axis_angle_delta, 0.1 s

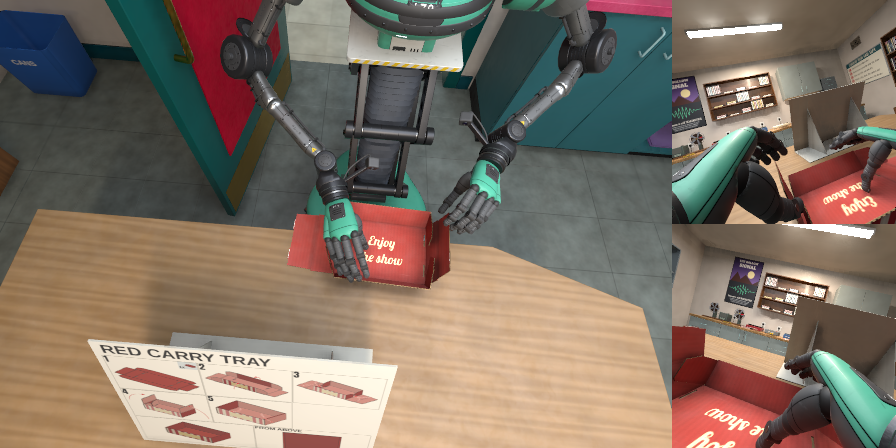R 528 -67 46, 56 46 -69, 79 -4 61, 96, tips 18 -6 124, 21 106 124, 4 107 125, -13 107 122, -28 103 103. L 441 100 119, 55 -53 -65, -74 5 -67, 60, tips 15 -10 125, 21 -85 126, 4 -86 125, -12 -86 122, -27 -88 109. Base. Camera 777 -133 765, -41 0 -91, -8 100 4

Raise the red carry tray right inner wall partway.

right position: 0.0 0.2 -0.9; rotation: -0.27 -0.96 -0.11 1.1; gripper: 9.6; thumb: -0.7 -1.0 -0.4; index: 0.0 0.0 0.0; middle: 0.0 0.0 0.0; little: 0.0 0.1 -0.1
left position: -2.4 -2.4 -1.0; rotation: -0.13 0.86 -0.49 6.4; gripper: 6.1; thumb: 0.0 0.1 0.0; index: 0.0 0.0 0.0; ring: 0.0 0.0 0.0; little: 0.0 0.0 0.0
base: 0.0 0.0 0.0
